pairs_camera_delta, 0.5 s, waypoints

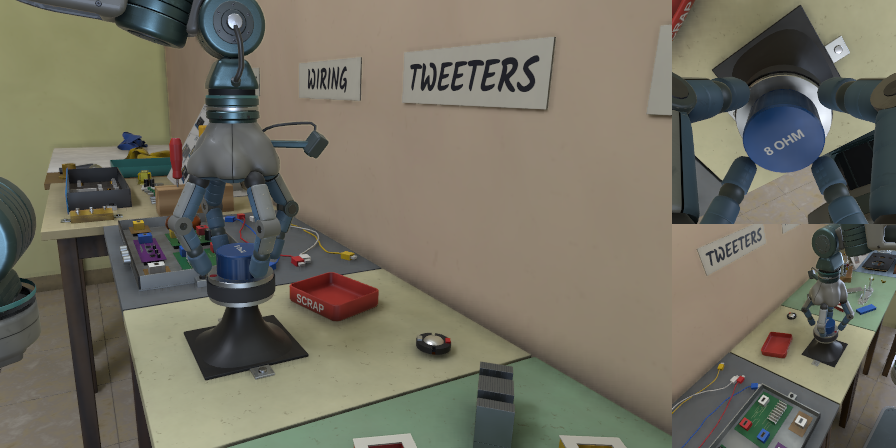R -119 36 628, -1 97 25, -79 15 -60, 74, tips 0 -46 157, 46 0 158, 0 46 158, -46 0 158. Base. Camera 318, 1 -97 -25

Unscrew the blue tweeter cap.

position x=+1 y=+5 z=+1 rotation rx=+0.1 ry=-0.1 rz=-0.2 grip=-5 thumb thumb_x=+0 thumb_y=+5 thumb_z=+0 index index_x=-5 index_y=+0 index_z=+0 middle middle_x=+0 middle_y=-5 middle_z=+0 ring ring_x=+5 ring_y=+0 ring_z=+0 | base forward=+1 left=+0 turn_left=+0.0
